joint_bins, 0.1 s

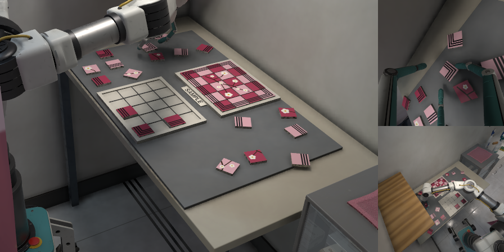R joints 107 -14 -100 60 127 -57 133, 571 382 57, -21 53 -82, 29 -77 -57, 88, tips 0 -50 199, 44 25 199, -44 25 199. Torso joints 215. Base. Camera 88 -1282 922, 30 76 -58, 94 -33 6

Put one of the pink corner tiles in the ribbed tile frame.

127 127 129 126 128 127 127 128 128 128 128 128 128 128 128 128 128 128 128 128 128
